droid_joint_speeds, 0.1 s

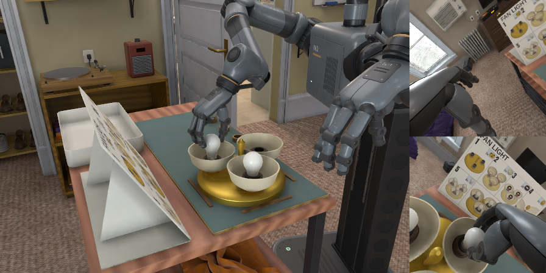R joints 112 27 -98 105 67 -59 96, 513 177 128, 0 1 -100, 95 31 0, 39, tips 16 18 123, 26 74 125, 6 74 124, -14 42 57. L joints -23 67 64 121 75 -101 21, 352 571 278, 0 0 -100, -94 -35 0, 96, tips 17 13 122, 29 -106 123, 6 -107 125, -18 -107 121. Torso joints 575. Camera 630 1012 518, -11 -90 -41, -99 13 -3

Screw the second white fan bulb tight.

[0.19, -0.68, 0.10, -0.66, 0.74, -1.13, 1.38, 0.75, 0.000, 0.000, 0.000, 0.000, 0.000, 0.000, 0.000, 0.000, 0.000, 0.000, 0.000, 0.000, 0.00, 0.00, 0.00, 0.00, 0.00, 0.00, 0.00, 0.00, 0.000, 0.000, 0.000, 0.000, 0.000, 0.000, 0.000, 0.000, 0.000, 0.000, 0.000, 0.000, 0.002]
